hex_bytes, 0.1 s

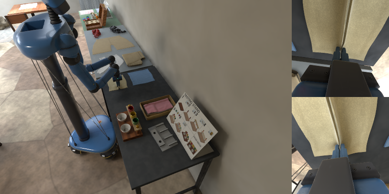R -331 1165 1448, 0 100 0, 94 0 34, 6. L -390 1165 1610, 0 100 0, -94 0 -34, 7. Base. Camera 2015, -2 68 73, 100 3 0

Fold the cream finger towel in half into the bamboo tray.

80C7FF7B1800800800F248067F87AB819806801F0B800800800
